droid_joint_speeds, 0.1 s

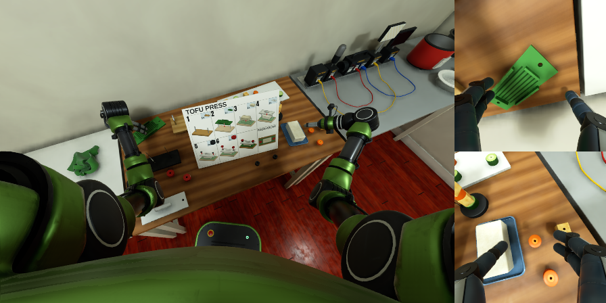R joints 28 26 79 52 -102 55, 670 -387 81, 54 8 -84, 14 -99 0, 73, tips 0 -45 146, 12 45 147, -12 45 147. L joints 31 18 94 -26 -80 -118, 557 539 67, 27 -2 -96, -1 100 -2, 115, tips 0 67 146, 12 -66 147, -12 -66 147. Torso joints 651. Base. Camera 99 7 779, 47 5 -88, 10 -99 0

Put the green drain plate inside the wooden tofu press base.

[0.00, 0.00, 0.00, 0.00, 0.00, 0.00, 0.42, 0.000, 0.000, 0.000, 0.000, 0.000, 0.000, 0.000, 0.000, 0.000, 0.02, 0.05, -0.08, 0.80, 0.38, -1.16, 0.08, 0.000, 0.000, 0.000, 0.000, 0.000, 0.000, 0.000, 0.000, 0.000, 0.000, 0.000, 0.000, 0.00]
